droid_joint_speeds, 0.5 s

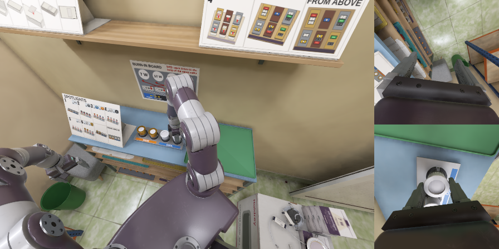R joints 21 26 43 92 -1 20 -74, 389 -315 75, -1 0 -100, -81 58 0, 59. L joints 5 45 17 76 0 43 -5, 536 229 129, 0 0 -100, 0 100 0, 94. Torso joints 750. Base. Head -42 53. Camera -3 -50 818, 45 -41 -80, -67 -74 0

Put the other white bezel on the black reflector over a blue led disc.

[0.00, 0.00, 0.00, 0.00, 0.01, 0.00, 2.02, 0.46, 0.00, 0.00, 0.00, 0.00, 0.00, 0.00, 0.00, 0.00, 0.000, 0.000, 0.000, 0.000, 0.00, 0.00]
